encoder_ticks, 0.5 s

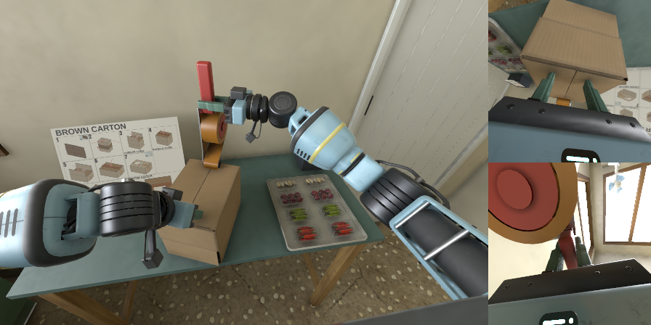R joints 77 19 -52 70 121 -34 -60, 646 15 394, 38 93 1, -93 38 -3, 22. L joints 85 39 -84 128 45 -79 67, 435 83 204, 54 -23 -81, 39 92 -1, 55. Torso joints 505. Base. Head -9 40. Camera 113 -13 620, 76 -11 -64, -15 -99 0
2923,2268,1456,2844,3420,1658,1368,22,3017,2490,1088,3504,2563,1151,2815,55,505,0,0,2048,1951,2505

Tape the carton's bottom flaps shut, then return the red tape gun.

2914,2315,1402,2976,3358,1744,1474,0,3017,2496,1091,3501,2572,1164,2805,56,504,0,0,2048,1951,2505
